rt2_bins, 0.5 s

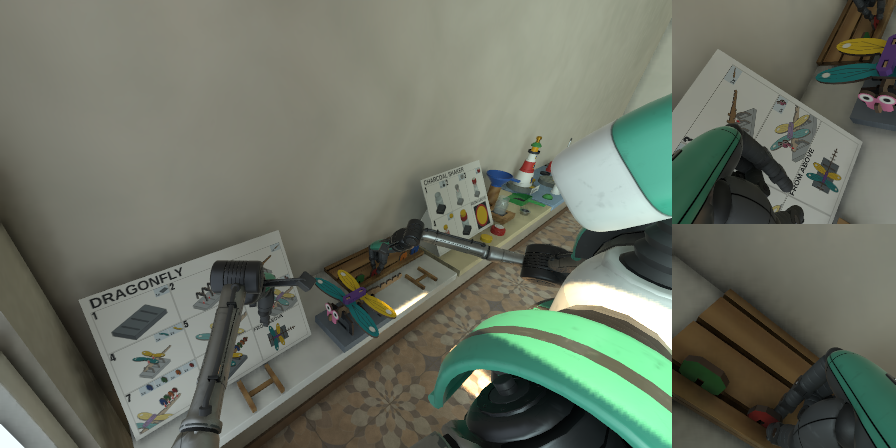R 579 -223 837, 0 0 -100, 100 -1 0, 0, tips 15 39 125, 16 57 126, 7 43 75, -10 40 66, -22 39 59. L 487 230 992, 0 0 -100, -81 59 0, 6, tips 15 -32 124, 15 -62 126, 6 -44 74, -10 -40 66, -21 -39 60. Base. Camera 54 424 1498, 65 -56 -51, -63 -77 4

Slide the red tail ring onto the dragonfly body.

0 127 128 144 128 126 142 255 129 136 125 130 121 125 128 128 123 128 128 124 129 129 125 128 128 128 128 128 128 241 128 128 128 128 128 128 128 128 128 128 128 128 128 128 128 128 128 128
